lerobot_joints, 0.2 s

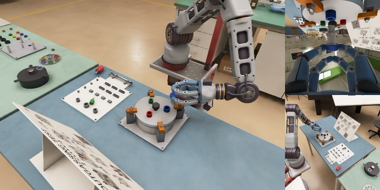R joints -54 41 104 -61 97 59, 716 229 182, 43 -88 -18, 90 44 0, 27, tips 18 -23 147, 18 21 146, -18 5 146, -18 -5 146. Torso joints 421. Base. Camera 1277 475 665, -62 -45 -64, -60 80 2
{"j1.pos": -53.8, "j2.pos": 41.3, "j3.pos": 103.6, "j4.pos": -61.2, "j5.pos": 96.7, "j6.pos": 59.4, "grip.pos": 22, "thumb_x.pos": 18.4, "thumb_y.pos": -22.6, "thumb_z.pos": 146.5, "index_x.pos": 18.4, "index_y.pos": 20.7, "index_z.pos": 146.1, "middle_x.pos": -18.4, "middle_y.pos": 5.0, "middle_z.pos": 145.5, "ring_x.pos": -18.4, "ring_y.pos": -5.1, "ring_z.pos": 145.5, "t1.pos": 420.9, "forward.pos": 0.0, "left.pos": 0.0, "turn_left.pos": 0.0}

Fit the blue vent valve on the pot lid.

{"j1.pos": -51.7, "j2.pos": 45.2, "j3.pos": 102.1, "j4.pos": -61.5, "j5.pos": 100.6, "j6.pos": 61.5, "grip.pos": 10, "thumb_x.pos": 18.4, "thumb_y.pos": -4.0, "thumb_z.pos": 139.5, "index_x.pos": 18.4, "index_y.pos": -4.7, "index_z.pos": 135.4, "middle_x.pos": -18.4, "middle_y.pos": -18.6, "middle_z.pos": 132.0, "ring_x.pos": -18.4, "ring_y.pos": 18.4, "ring_z.pos": 132.2, "t1.pos": 420.9, "forward.pos": 0.1, "left.pos": 0.0, "turn_left.pos": 0.0}
